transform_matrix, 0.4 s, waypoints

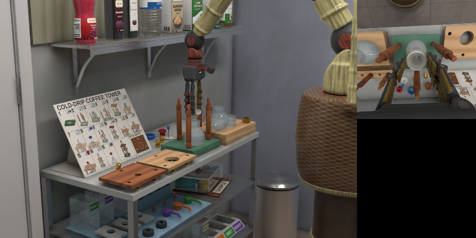R 630 29 182, 0 0 -100, 12 99 0, 54. Base. Camera -282 1963 657, 44 -87 -24, -89 -45 0
matrix: -0.992 0.124 -0.003 0.630 0.124 0.992 0.002 0.029 0.004 0.001 -1.000 0.182; gripper: 0.054
base: 0.000 0.000 0.000

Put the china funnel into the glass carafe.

matrix: -0.992 0.124 -0.003 0.630 0.124 0.992 0.002 0.027 0.004 0.001 -1.000 0.181; gripper: 0.050
